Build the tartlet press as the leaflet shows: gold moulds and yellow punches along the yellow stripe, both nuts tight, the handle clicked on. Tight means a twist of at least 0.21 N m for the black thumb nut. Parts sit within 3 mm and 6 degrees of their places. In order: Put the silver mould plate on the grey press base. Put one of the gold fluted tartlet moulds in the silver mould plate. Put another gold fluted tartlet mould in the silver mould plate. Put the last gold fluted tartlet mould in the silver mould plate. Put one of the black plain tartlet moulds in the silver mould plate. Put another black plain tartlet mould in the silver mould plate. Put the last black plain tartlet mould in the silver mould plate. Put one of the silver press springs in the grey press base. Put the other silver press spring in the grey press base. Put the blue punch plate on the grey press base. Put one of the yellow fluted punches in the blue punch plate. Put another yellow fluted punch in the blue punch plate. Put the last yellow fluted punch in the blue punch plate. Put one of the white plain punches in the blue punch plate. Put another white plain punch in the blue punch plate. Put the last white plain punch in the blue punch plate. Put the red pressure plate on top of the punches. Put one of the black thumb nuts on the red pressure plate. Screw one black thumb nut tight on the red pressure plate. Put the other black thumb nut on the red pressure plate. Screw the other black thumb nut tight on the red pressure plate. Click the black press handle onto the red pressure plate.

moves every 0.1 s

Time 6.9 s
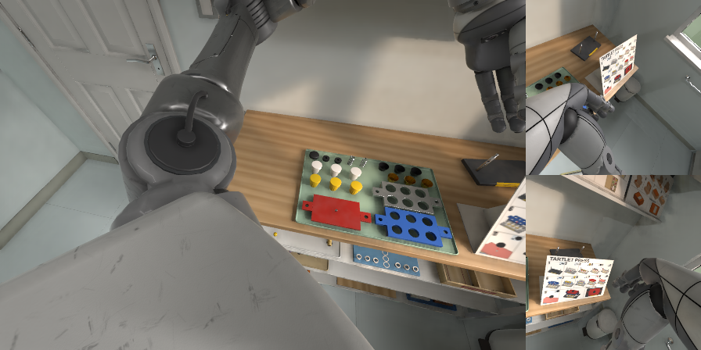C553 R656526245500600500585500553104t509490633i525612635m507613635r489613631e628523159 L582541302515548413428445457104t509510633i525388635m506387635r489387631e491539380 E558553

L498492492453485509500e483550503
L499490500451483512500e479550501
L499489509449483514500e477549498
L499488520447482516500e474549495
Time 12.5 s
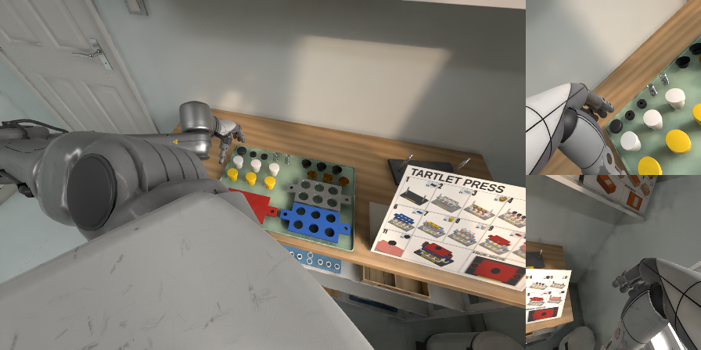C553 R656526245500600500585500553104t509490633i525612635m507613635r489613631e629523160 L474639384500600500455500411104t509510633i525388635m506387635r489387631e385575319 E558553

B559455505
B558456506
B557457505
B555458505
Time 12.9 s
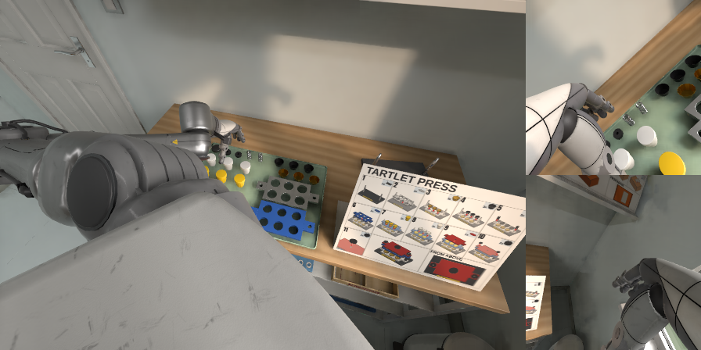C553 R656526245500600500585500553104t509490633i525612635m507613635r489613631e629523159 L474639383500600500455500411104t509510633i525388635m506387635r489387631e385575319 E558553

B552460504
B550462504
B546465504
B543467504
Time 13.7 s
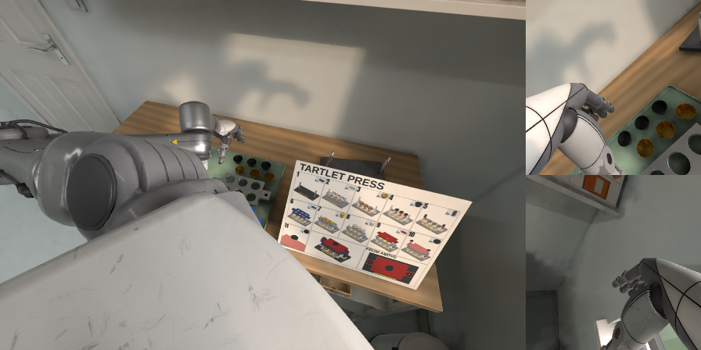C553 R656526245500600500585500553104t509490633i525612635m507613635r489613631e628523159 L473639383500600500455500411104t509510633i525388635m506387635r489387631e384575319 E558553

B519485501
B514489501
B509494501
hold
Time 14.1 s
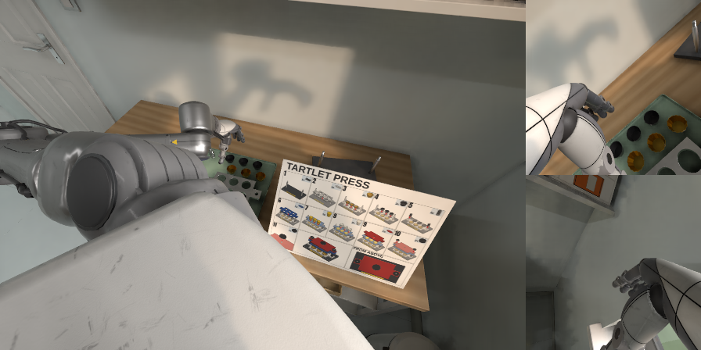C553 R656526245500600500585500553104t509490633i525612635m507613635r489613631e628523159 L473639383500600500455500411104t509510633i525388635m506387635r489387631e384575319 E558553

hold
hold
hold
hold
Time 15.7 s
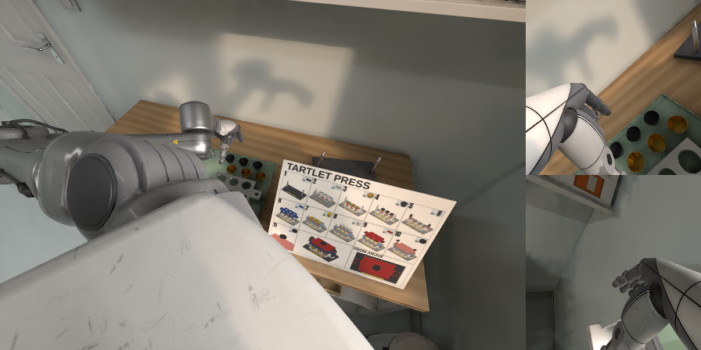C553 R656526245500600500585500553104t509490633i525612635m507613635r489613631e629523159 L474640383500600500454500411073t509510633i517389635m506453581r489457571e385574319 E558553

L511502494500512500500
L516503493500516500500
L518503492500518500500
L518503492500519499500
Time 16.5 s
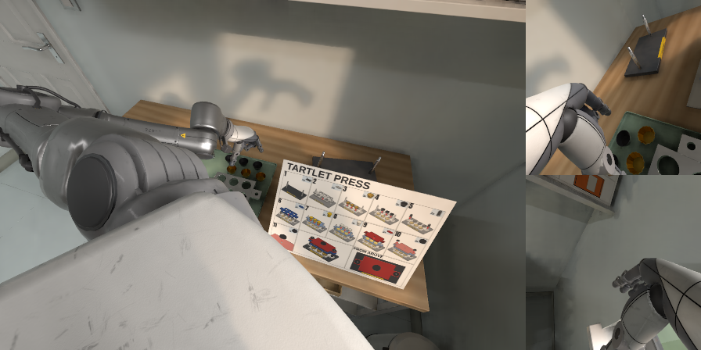C553 R656526245500600500585500553104t509490633i525612635m507613635r489613631e629523159 L488643378500600500417500444073t509510633i517389635m506453581r489457571e390563333 E558553

L512504492500518500500
L509504492500518499500
L506505492500518499500
L503506492499519500500
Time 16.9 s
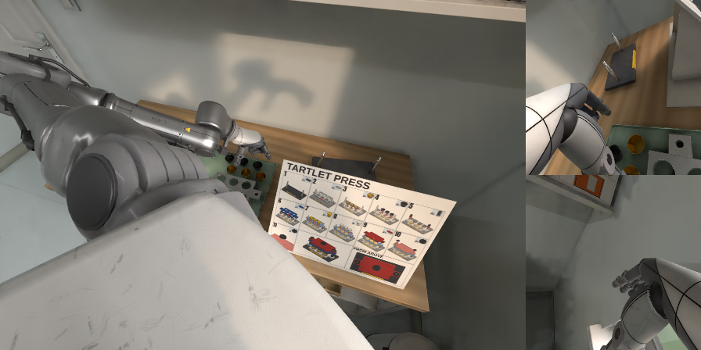C553 R656526245500600500585500553104t509490633i525612635m507613635r489613631e629523159 L493646375500600501405500468073t509510633i517389635m506453581r489457571e395554342 E558553

L500506492499519500500
L497506492500519500500
L494507492500518500500
L492508491500518500500
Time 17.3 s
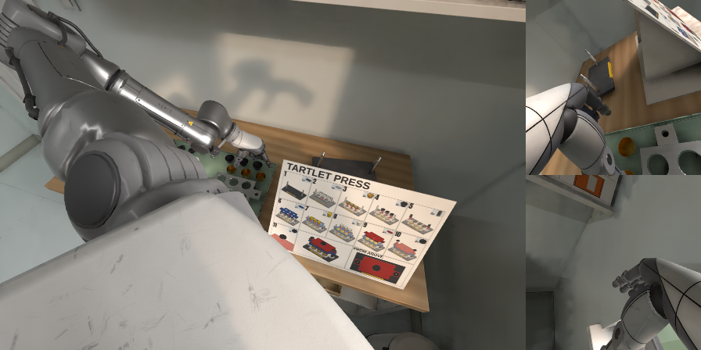C553 R656526245500600500585500553104t509490633i525612635m507613635r489613631e629523159 L492649372500600501400500496073t509510633i517389635m506453581r489457571e405539352 E558553

L488509491499519500500
R499499498 L485509492499519500500
L483509492500518500500
L480508493500518500500
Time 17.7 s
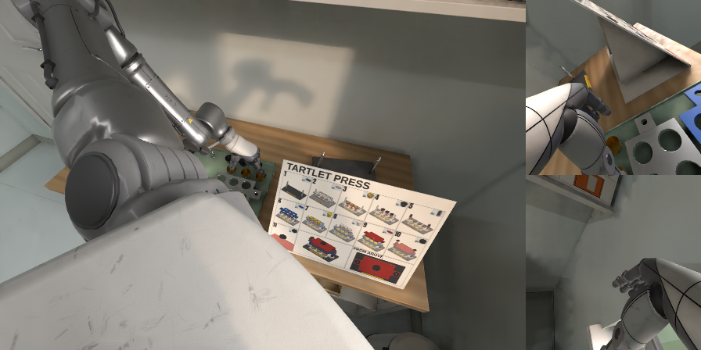C553 R656526245500600500585500553104t509490633i525612635m507613635r489613631e629523159 L487653369500600500402500520073t509510633i517389635m506453581r489457571e419529360 E558553

L478507493500519500500
L477507491499519500500
L476509489499519501500
L476510490499518501500
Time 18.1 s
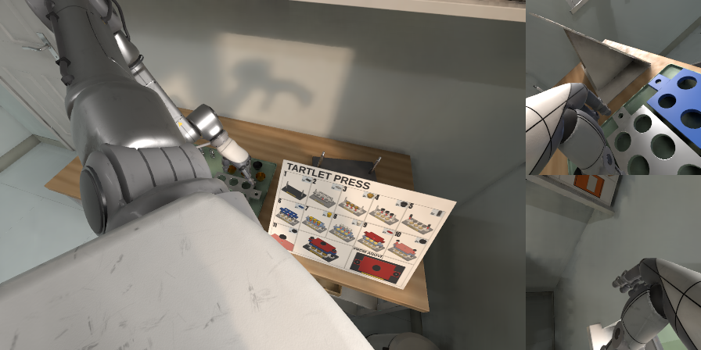C553 R656526245500600500585500553104t509490633i525612635m507613635r489613631e629523159 L477657366501600501413500549073t509510633i517389635m506453581r489457571e420531362 E558553

L480513491499516500500
L484516493499513500500
L490513495500509501500
L496506497
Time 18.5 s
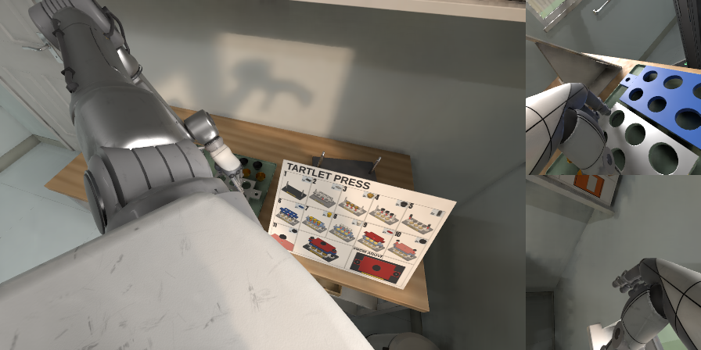C553 R656526245500600500585500553104t509490633i525612635m507613635r489613631e629523159 L471663363500600500424500565073t509510633i517389635m506453581r489457571e418538361 E558553

hold
hold
hold
hold
hold
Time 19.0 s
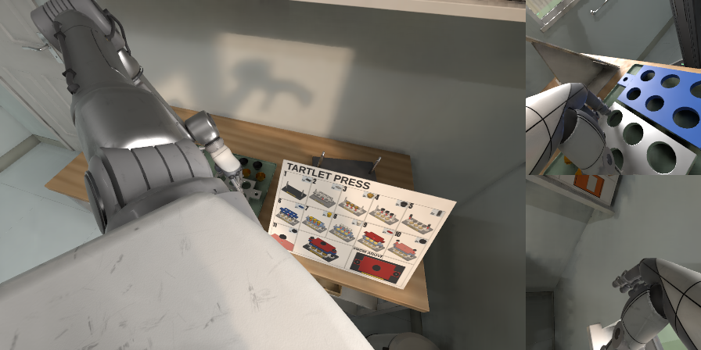C553 R656526245500600500585500553104t509490633i525612635m507613635r489613631e629523159 L470664363500600500424500565073t509510633i517389635m506453581r489457571e418538362 E558553

L499497499
hold
L500498498
hold
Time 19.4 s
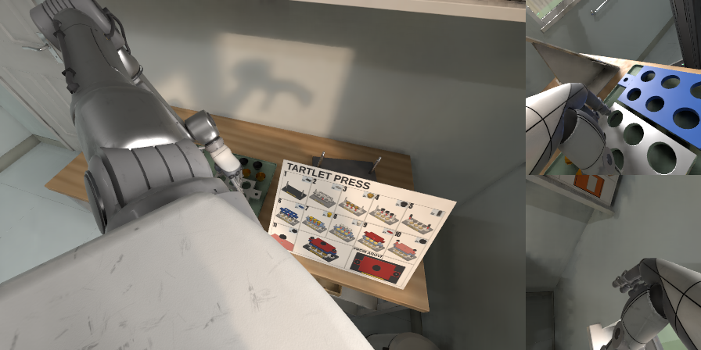C553 R656526245500600500585500553104t509490633i525612635m507613635r489613631e629523159 L471663363500600500424500565073t509510633i517389635m506453581r489457571e418538362 E558553

hold
L499505500
L499511500500500499500t501496501i500502501
L499515499t501493501i499505501
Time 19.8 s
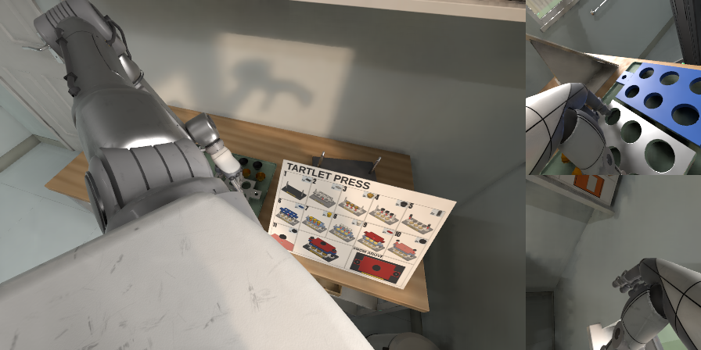C553 R656526245500600500585500553104t509490633i525612635m507613635r489613631e629523159 L470667364501600500424500565069t509508634i517391635m506453581r489457571e417541361 E558553

L499514499500499500500t502491500i500508500
L499508499500495500500t502490500i500509500
L500502499500491500500t502490500i500510500
L499499499500492500500t502490500i500510500
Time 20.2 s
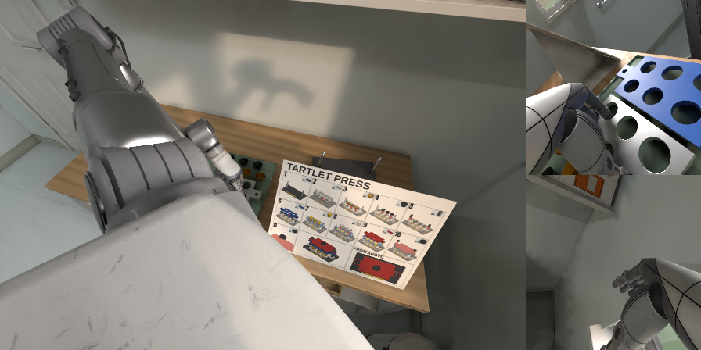C553 R656526245500600500585500553104t509490633i525612635m507613635r489613631e629523159 L470670363500600500420501560053t511496634i516402636m506453581r489457571e415545360 E558553

Lt502490500i500510500
Lt500496500i500502500m500500499
Lt500482500i501515500m500500497r500499498
L500497498t502467496i503531496m500500496r500500497
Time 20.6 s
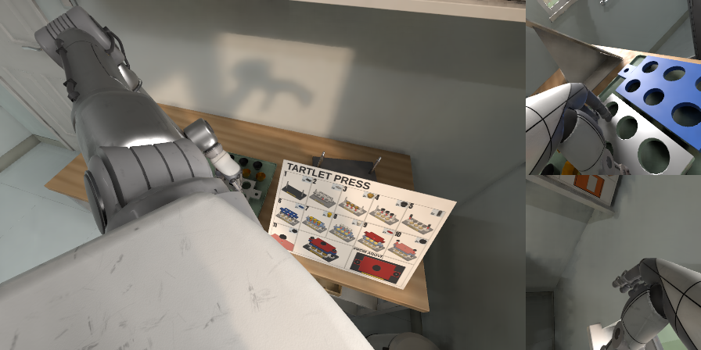C553 R656526245500600500585500553104t509490633i525612635m507613635r489613631e629523159 L470670364500600499418501557045t512491634i516408636m506453579r489457571e415545360 E558553

L501488498t502461493i503537493r500500497
L503477500t502462493i503537493m501500497r500500497
L512467504t503460491i503540491m501500497r500500497
L523461509t503460491m500500497r500500497
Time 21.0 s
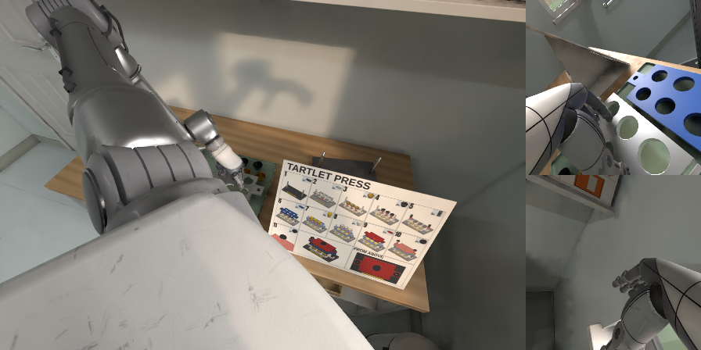C553 R656526245500600500585500553104t509490633i525612635m507613635r489613631e629523159 L474660365500600500418501557042t512489634i517408636m507453574r489457566e418537361 E558553

L536465514t503460491m500500497r500499497
L545473518t503460491m500500497r500499497
L548481521t503460491m500500497r500499497
L549485522500499500500t503460491m500500497
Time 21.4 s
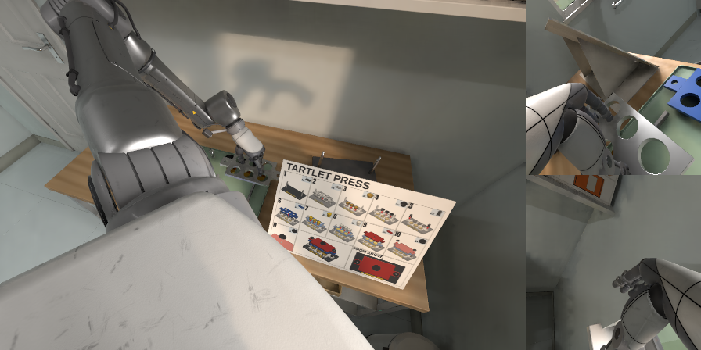C553 R656526245500600500585500553104t509490633i525612635m507613635r489613631e629523159 L492650373500600500418500557042t512489634i517408636m507453570r489455562e422535364 E558553

L550487521t503460491m500499497r500499498
L552487519t503460491
L554487517500499499500t503460491m500499499r500498499
L554487514500498499500t503460491
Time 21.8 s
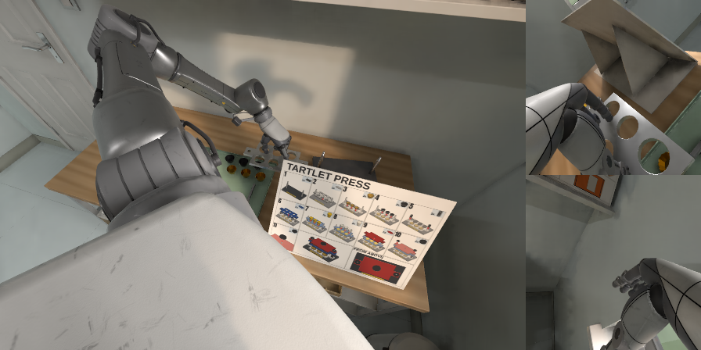C553 R656526245500600500585500553104t509490633i525612635m507613635r489613631e629523159 L512647381500600500417500556043t512489634i517408636m507452568r489454560e429548369 E558553

L554487511501497500500t503460491
L554486509501497500500t503460491
L555486506500497499500t503460491
L555486504500497499500t503460491
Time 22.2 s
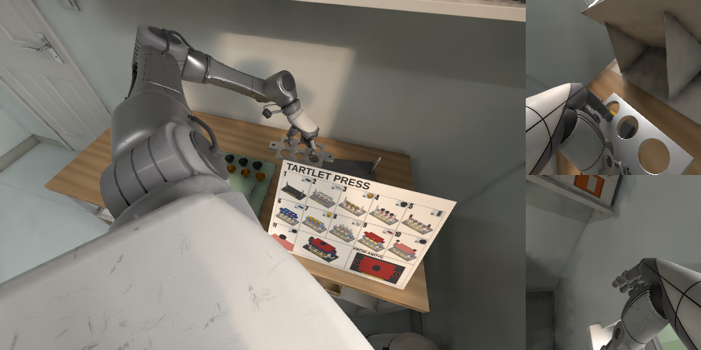C553 R656526245500600500585500553104t509490633i525612635m507613635r489613631e629523159 L535642385500600499415500553043t512489634i517408636m507452568r489453560e442557374 E558553

L556486501501496499500t503460491
L556486498501496499500t504460491
L556486496501496499500t504460491
L555487495501496500500t504460491
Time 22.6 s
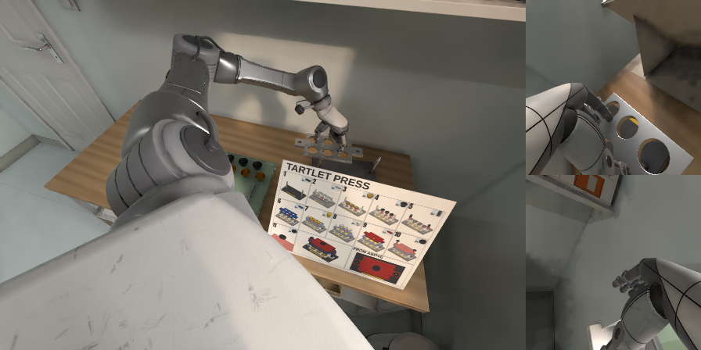C553 R656526244500600500585500553104t509490633i525612635m507613635r489613631e628523159 L561637385500600500412500547043t512489634i517408636m507452568r489453560e459562378 E558553

L555491495501496499500t504460491
L553498496501496499500t504460491
L540509496500496499500t504460491
L525517497t504460491
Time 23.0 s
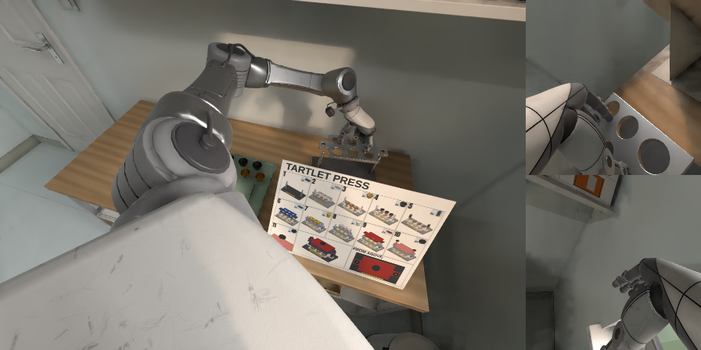C553 R656526244500600500585500553104t509490633i525612635m507613635r489613631e628523159 L581639384500600499410500543043t512489634i517408636m507452568r489453560e477566379 E558553

L510514498501499499500t504461491
L501504499t504461491
Lt504460491
L498498499t504461491
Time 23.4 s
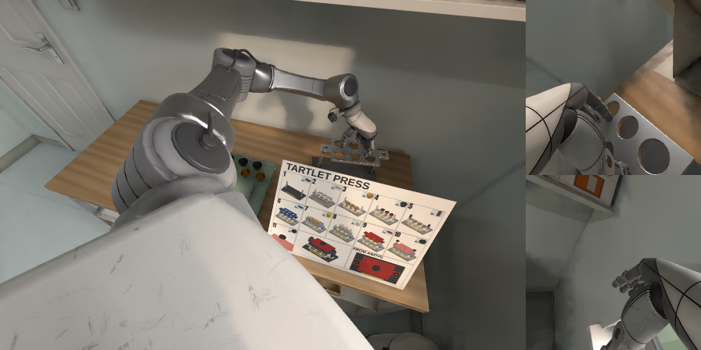C553 R655526244500600500585500553104t509490633i525612635m507613635r489613631e628523158 L582642384500600500409500542043t512489634i517408636m507452568r489453560e481569378 E558553

Lt504461491
Lt504460491
Lt504461491
Lt504461491
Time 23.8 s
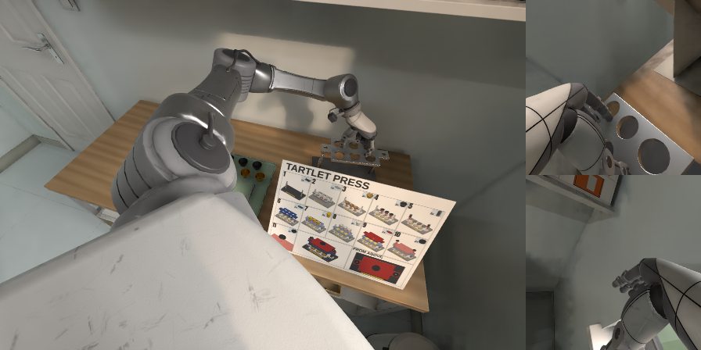C553 R656526244500600500585500553104t509490633i525612635m507613635r489613631e628523158 L582642384500600500409500542043t512489634i517408636m507452568r489453560e480569378 E558553

L498498499t504461491
Lt504461491
Lt504461491
L500498499t504461491
L499500499500499500500t504461491
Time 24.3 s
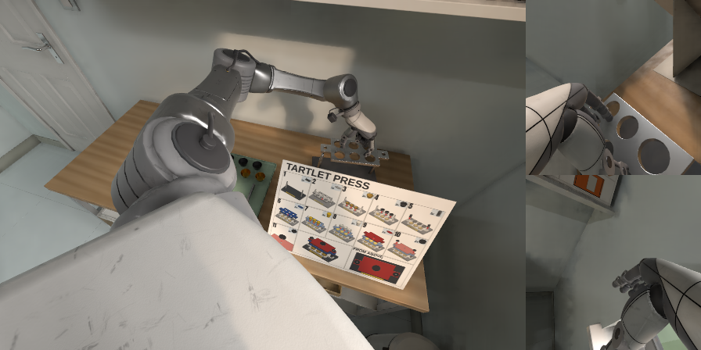C553 R656526244500600500585500553104t509490633i525612635m507613635r489613631e628523158 L582642384501600500409500542043t512489634i517408636m507452568r489453560e480569378 E558553

L497502500500497500500t504461491
L496507500t504461491
L497512500t504461491
L499516499t504461491i503539491
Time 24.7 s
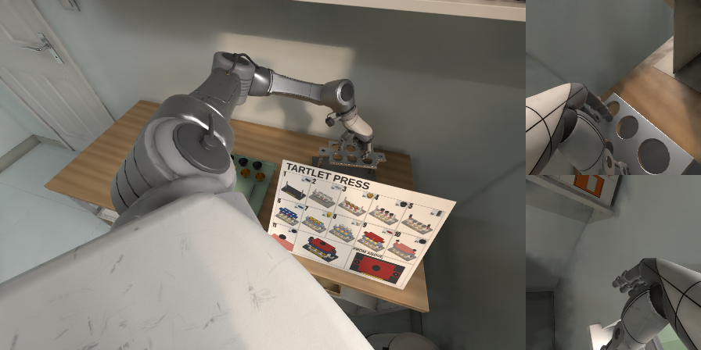C553 R656526244500600500585500553104t509490633i525612635m507613635r489613631e628523158 L582647384500600500408500540043t512489634i517408636m507452568r489453560e480571378 E558553

L500518499t504461491
L500524498t504462491i502539491
L499532498t504462492
L499535498t504462492i503538492
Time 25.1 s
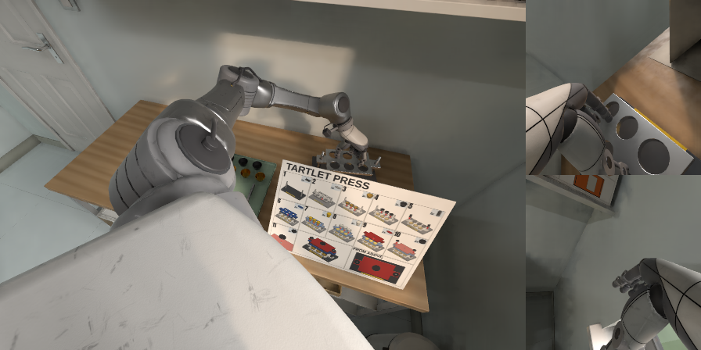C553 R656526244500600500585500553104t509490633i525612635m507613635r489613631e628523158 L582659384500600500408500540043t512489634i516409636m507452568r489453560e482578376 E558553

L499533499t504463493i503536493
L499526499t504465493i503535493
L499517499t503465493i502534493
L499508499t504465493
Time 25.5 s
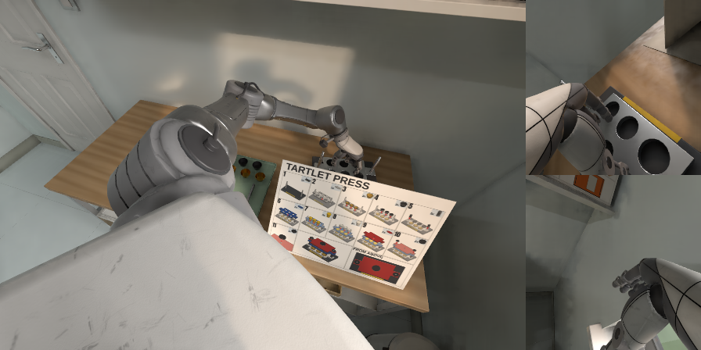C553 R656526244500600500585500553104t509490633i525612635m507613635r489613631e628523158 L582669384500600500408500540043t512489634i516409636m507452568r489453560e485586373 E558553

Lt504466494i503534494
Lt503469495i503530495
Lt503469495
Lt503468495
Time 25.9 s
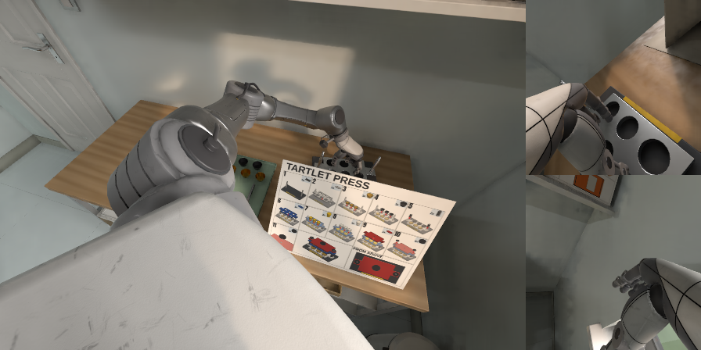C553 R656526244500600500585500553104t509490633i525612635m507613635r489613631e628523159 L582669385501600500408501540043t512490634i517409636m507452568r489453560e485586373 E558553

Lt501484499i501516499
L498499499500500501500t500499500i499500500
L498498499t500501500i500499500
hold
Li500499500
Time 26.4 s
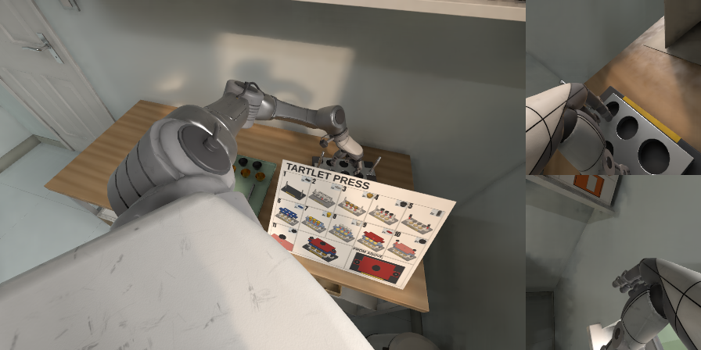C553 R656526244500600500585500553104t509490633i525612635m507613635r489613631e628523159 L582669384500600500408500540047t512492634i517406636m507452568r489453560e485586373 E558553

Lt500501500
Lt499504500i499496500m500500501
Lt499509500i500492500m500501506r500502505
Lt498513499i500487499r500501505
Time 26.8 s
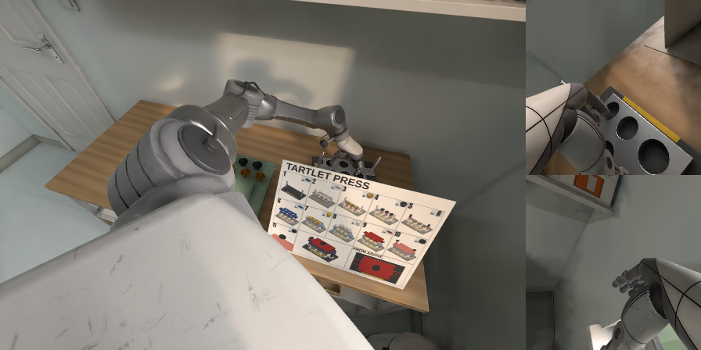C553 R656526244500600500585500553104t509490633i525612635m507613635r489613631e628523159 L582669384500600500408500540056t511498634i516399636m507453572r489455563e485586373 E558553

L499498499t498511499i500489499m500500507r500501506
Lt499506500i500495500m500500506r500501505
Lt500501500m500500505r500501505
Lr500501504
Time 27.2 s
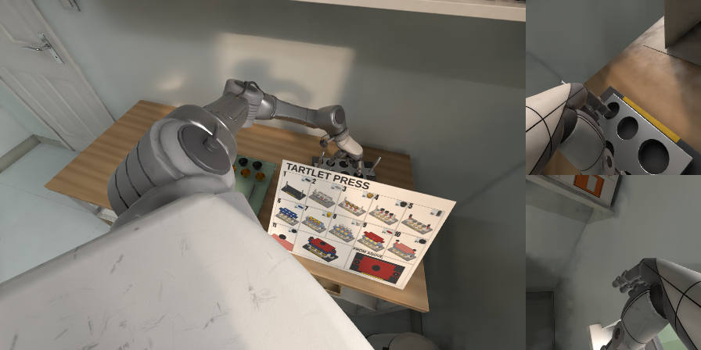C553 R656526244500600500585500553104t509490633i525612635m507613635r489613631e628523159 L582668384500600500408500540068t509506634i516391635m507453579r489456570e485586373 E558553

Lm500500502
L499497499
L499489499
L499482499
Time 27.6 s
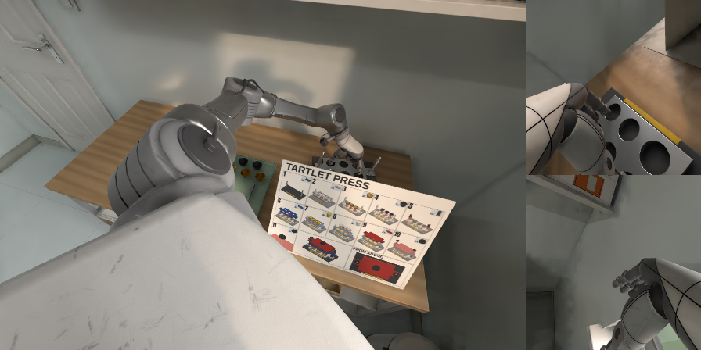C553 R656526244500600500585500553104t509490633i525612635m507613635r489613631e628523159 L581667384500600500408500540067t509506633i516392635m507453580r489456571e484584373 E558553

L500485499
hold
hold
hold
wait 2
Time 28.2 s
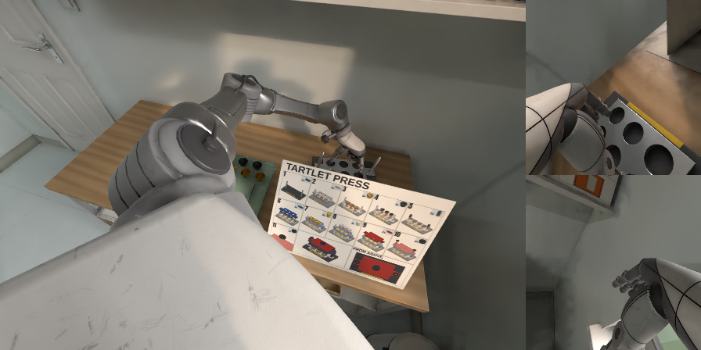C553 R656526244500600500585500553104t509490633i525612635m507613635r489613631e628523159 L582663384500600500408500540067t509506633i516392635m507453580r489456571e484582374 E558553

Lt500501500i501500500m499500504
Lt500502500i504498500m498495524
Lt499503500i507497499m498470546
Lt500503500i505497499m501444546
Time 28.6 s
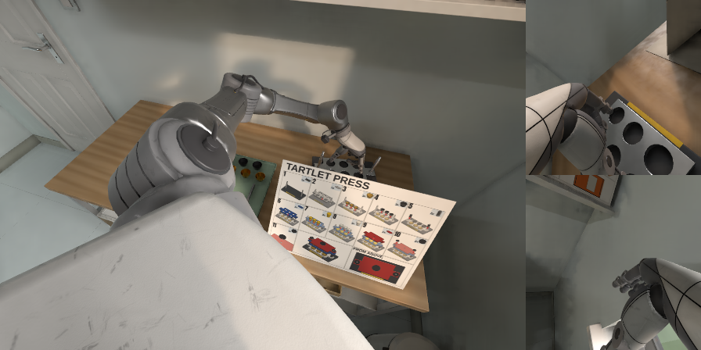C553 R656526244500600500585500553104t509490633i525612635m507613635r489613631e628523159 L582663384500600500408500540079t509509633i522391636m506436620r489456571e484582374 E558553

Li503498500m503448527
Lt500501500i503496499m501465507
Lm500485500
hold
